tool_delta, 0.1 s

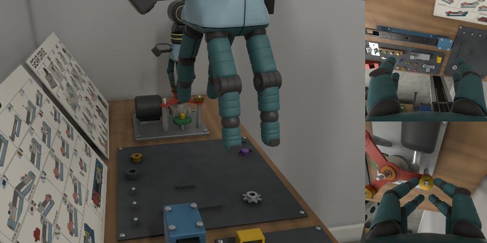R -10 330 1069, -1 100 -1, -39 0 92, 26, tips 20 -20 132, 19 22 133, -19 13 130, -19 -11 130. L 37 130 338, 0 100 0, -31 0 95, 112, tips 19 66 131, 19 -66 131, -19 -66 131, -19 66 131. Base. Camera 1286, -1 39 92, 100 2 0

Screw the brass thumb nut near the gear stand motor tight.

R499501502500499499513t499493499i500504498m500510500r500489500 L500501500
